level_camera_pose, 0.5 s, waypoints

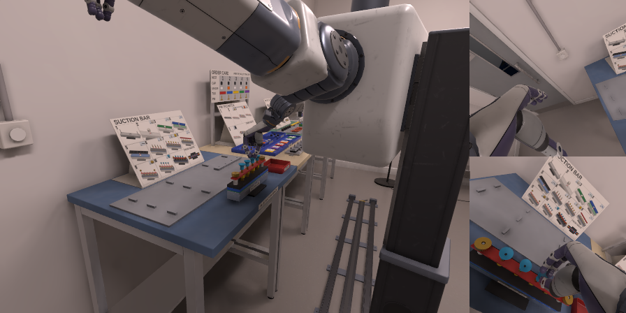R 72 269 951, 0 100 0, -87 0 49, 4, tips 15 37 124, 24 56 125, 6 56 125, -10 41 66, -21 39 59. L -184 -121 509, 0 100 0, 98 0 -20, 96, tips 15 12 123, 21 -106 124, 4 -106 125, -13 -107 122, -28 -104 102. Base. Camera 1257, 0 28 96, 100 -1 0
R518567488500600500413500549004t500500500i500500500m500500500r500500500l500500500 L454470377500600500598500480096t500500500i500500500m500500500r500500500l500500500 B500500500

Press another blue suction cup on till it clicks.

R518570488500600500413500549004t499500500i500501501m500501500l501500499
